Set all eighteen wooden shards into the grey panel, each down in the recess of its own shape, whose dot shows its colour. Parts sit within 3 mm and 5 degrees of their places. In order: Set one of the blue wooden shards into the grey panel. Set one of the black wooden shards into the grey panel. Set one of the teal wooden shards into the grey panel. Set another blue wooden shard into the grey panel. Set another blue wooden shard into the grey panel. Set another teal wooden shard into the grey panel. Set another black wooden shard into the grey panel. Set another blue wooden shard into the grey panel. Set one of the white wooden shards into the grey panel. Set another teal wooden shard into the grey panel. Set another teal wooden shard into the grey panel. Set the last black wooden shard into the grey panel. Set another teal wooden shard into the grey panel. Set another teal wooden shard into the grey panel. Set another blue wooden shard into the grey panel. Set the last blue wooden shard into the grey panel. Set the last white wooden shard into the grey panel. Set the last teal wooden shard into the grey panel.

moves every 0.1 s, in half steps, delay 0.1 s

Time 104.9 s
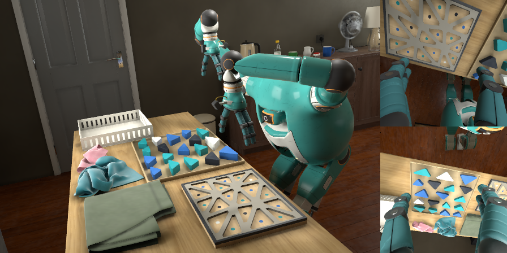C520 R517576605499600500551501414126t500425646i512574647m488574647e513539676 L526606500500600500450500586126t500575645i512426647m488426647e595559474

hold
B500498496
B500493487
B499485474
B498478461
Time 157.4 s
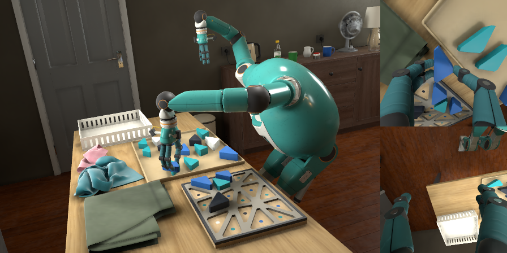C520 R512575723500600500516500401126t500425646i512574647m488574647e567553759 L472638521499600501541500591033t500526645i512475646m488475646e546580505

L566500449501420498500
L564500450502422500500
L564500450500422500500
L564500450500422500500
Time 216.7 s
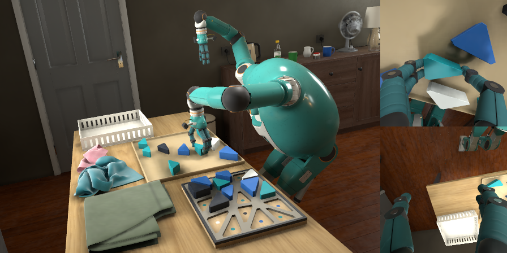C520 R512576723500600500516500401126t500425646i512574647m488574647e566553760 L497649584500600500440500580066t500542645i512458646m488458647e530580517

L500458500
L500466500
L500478500
hold
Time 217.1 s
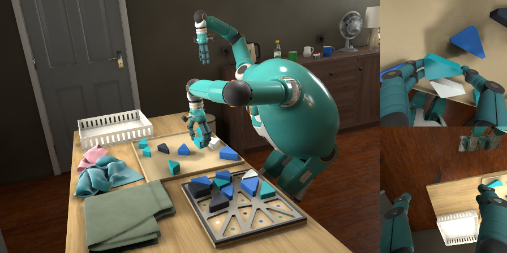C520 R512575723500600500516500401126t500425646i512574647m488574647e566553760 L497640584500600500440500580066t500542645i512459646m488459646e531576517

hold
hold
L503496493
L505492485500502500500
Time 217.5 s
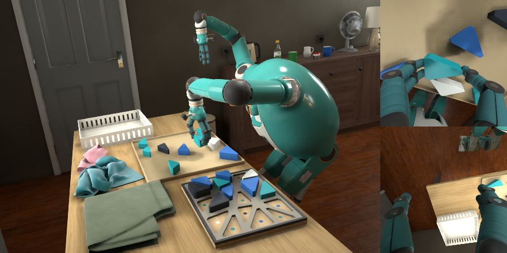C520 R512576723500600500516500401126t500425646i512574647m488574647e566553760 L497639583500600500440500580066t500542645i512459646m488459646e532576517

L511490460500506500500
L519492434500510500500
L526496410500512500500
L530500394500514500500
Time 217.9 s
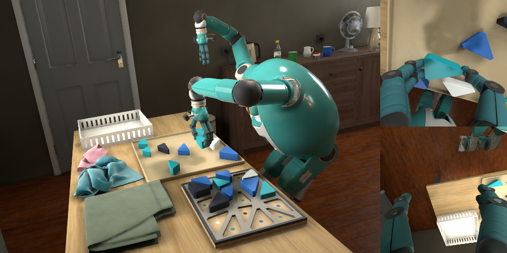C520 R512576723500600500516500401126t500425646i512574647m488574647e566554760 L500637573500600500445500583066t500542645i512459646m488459646e539575511

L533500387500516498500e604490446
L533500387500516498500
L532500385500514500500
L534502385498514500500
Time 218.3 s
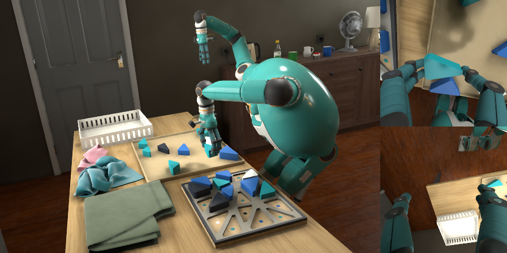C520 R512576723500600500516500401126t500425646i512574647m488574647e566553760 L507638548500600501455500589066t500542645i512459646m488459646e561574500

L534500385498516500500
L532498385498516500500
L532498385498516500500
L532500385498516499500
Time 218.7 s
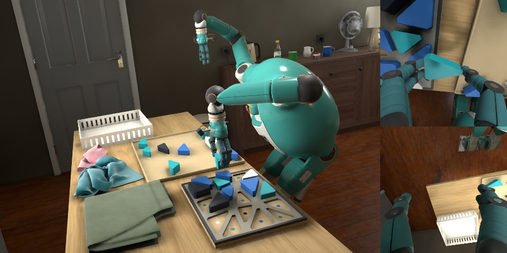C520 R512576723500600500516500401126t500425646i512574647m488574647e566553760 L514637522500600501465499594066t500542645i512459646m488459646e583572496

L534500385500516498500e556498503
L535500387500516500500
L532502392498516500500
L531506396498514499500
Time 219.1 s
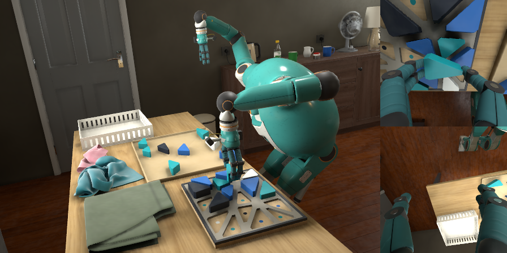C520 R512575723500600500516500401126t500425646i512574647m488574647e566553760 L523638494500600501478499598066t500542645i512459646m488459646e597571497

L524510418498512500500
L517516442498508500500
L509520469
L502520489498502500500
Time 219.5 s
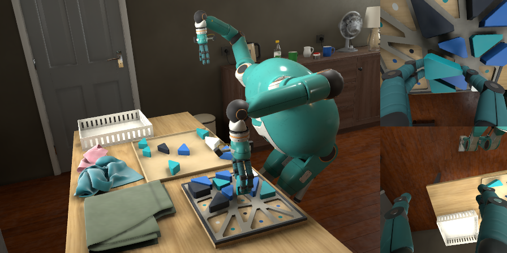C520 R512575723500600500516500401126t500425646i512574647m488574647e566553760 L527640481500600501484499599066t500542645i512459646m488459646e599571498

L500514498
hold
L500502502
hold
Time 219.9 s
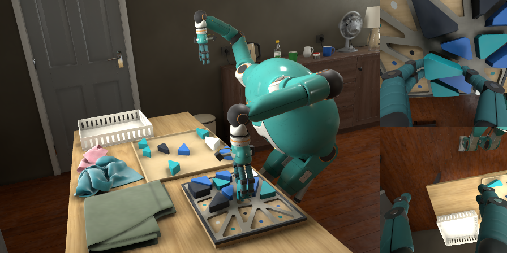C520 R512576723500600500516500401126t500425646i512574647m488574647e566553760 L527643481500600500485500599066t500542645i512459646m488459646e599571498

hold
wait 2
L500504500
L500508498
L498510499502500501500
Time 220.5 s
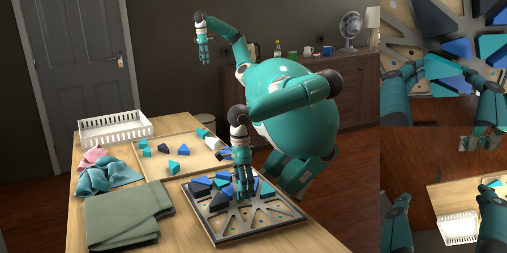C520 R512576723500600500516500401126t500425646i512574647m488574647e566553760 L527644480500600500484500599066t500542645i512459646m488459646e598571498

L498512500
L500512500
L500512500
L500512500
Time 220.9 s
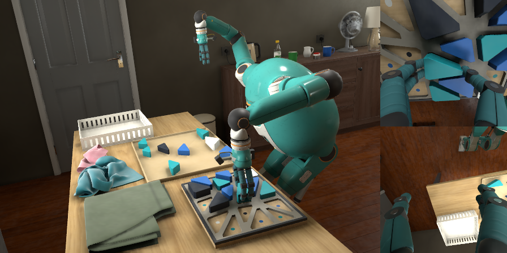C520 R512576723500600500516500401126t500425646i512574647m488574647e566553760 L527647480499600501484499599066t500542645i512459646m488459646e598571498

L500510500
L500506500
L500504500
hold
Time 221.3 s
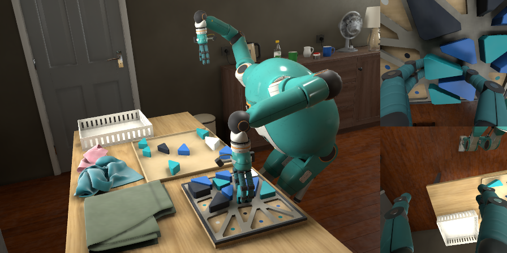C520 R512576723500600500516500401126t500425646i512574647m488574647e566553760 L526648480499600501484499599066t500542645i512459646m488459646e597571498

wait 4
Lt500495500i500504500m500503500
L500500500t500501500i500501500m500501500
L500498500t500502500i500498500m500499500
L500496500t500503500i500497500m500497500
L500488500t500503500i500496500m500496500
L500478502t500503500i500496500m500496500
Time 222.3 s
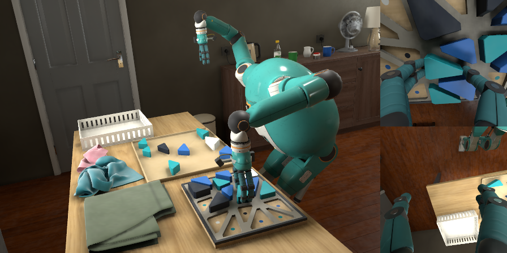C520 R512576723500600500516500401126t500425646i512574647m488574647e566553760 L526647480499600501484499599072t500546646i512456646m488456646e598571498

L495466505500502500500
L487462513500508500500
L471474532500522500500
L453490552500536500500
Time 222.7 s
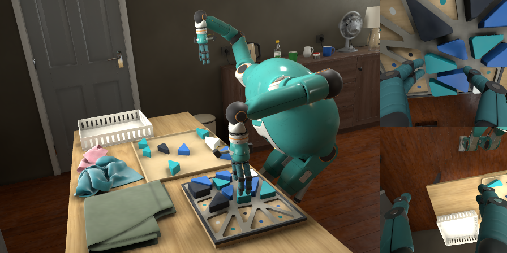C520 R512575723500600500516500401126t500425646i512574647m488574647e566553760 L523640484499600501492499600077t500548645i512454646m488454646e597571498

L437498571500548500500
L425500584500556500500
L422500588500560498500
L422500588500560498500
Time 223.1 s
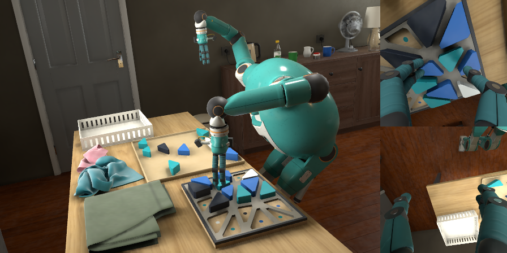C520 R512576723500600500516500401126t500425646i512574647m488574647e566553760 L508640501500600501533499594077t500548645i512454646m488454646e583573496

L420500589500560500500
L422500588500560502500e411508515
L422500588500560502500
L422498586500560500500
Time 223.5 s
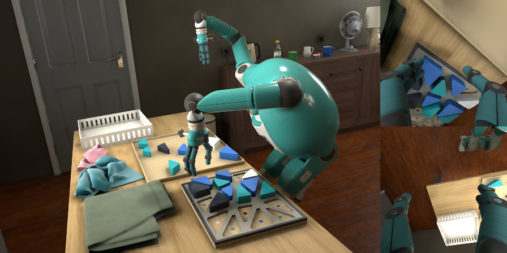C520 R512576723500600500516500401126t500425646i512574647m488574647e566553760 L491640521500600501572500570077t500548645i512454646m488454646e563576499

L422502588500560500500
L424502586500558502500
L436504575498550500500
L450506559498538500500e443504536
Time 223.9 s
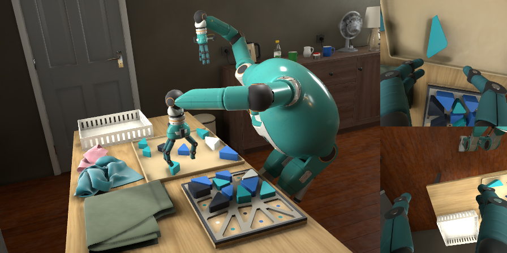C520 R512576723500600500516500401126t500425646i512574647m488574647e566553760 L475640539501600500594499533077t500548645i512454646m488454646e543579507

L468508537500524502500
L483506516500512502500
L495506505
L498502500500502500500
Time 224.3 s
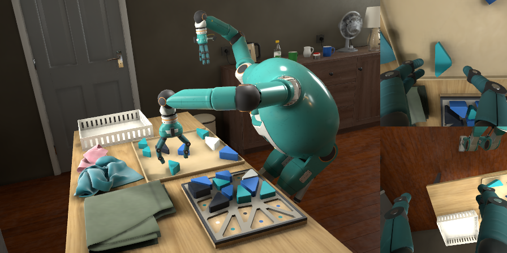C520 R512576723500600500516500401126t500425646i512574647m488574647e566553760 L470641544500600500598500521077t500548645i512454646m488454646e537579511

L500500500
hold
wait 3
L500502500t500491500i500509500m500509500
L500504500t500488500i500512500m500512500
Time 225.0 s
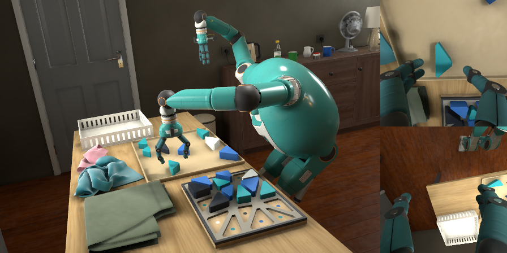C520 R512576723500600500516500401126t500425646i512574647m488574647e566553760 L470642544500600500598500521077t500547645i512454646m488454646e537579511

L500506500t500488500i500512500m500512500
L500508500500498500500t500499500i500501500m500501500
L500510500t500495500i500504500m500504500
L500512500t500499500i500501500m500501500
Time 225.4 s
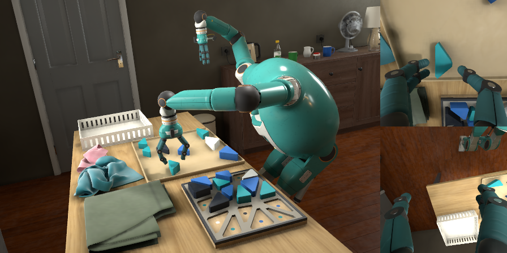C520 R512576723500600500516500401126t500425646i512574647m488574647e566553760 L470643544500600500598500522056t500537646i512464646m488464647e537580511

L500518500t500495500i500504500m500504500
L500522500t500498500m500503500
L500520500t500497500m500502500
L500514500t500494498i500505499m500505499
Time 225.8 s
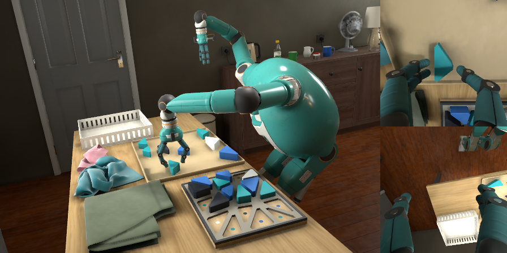C520 R512576723500600500516500401126t500425646i512574647m488574647e566553760 L470646544500600500598500522050t500534646i512466647m488467647e537581511

L500508500t500499500i500501500m500501500
L500504500t500501500
hold
hold
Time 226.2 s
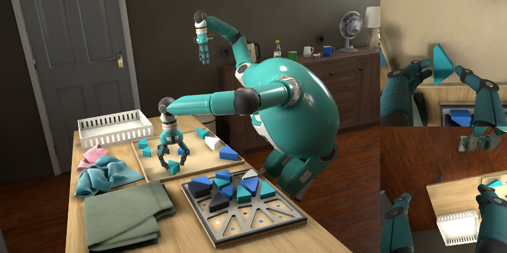C520 R512576723500600500516500401126t500425646i512574647m488574647e566553760 L470649544500600500598500522045t500531645i512469646m488469646e537582511

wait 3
Lt500495500i500505500m500505500
hold
Lm500505500
Lt500495500i500505500m500505500
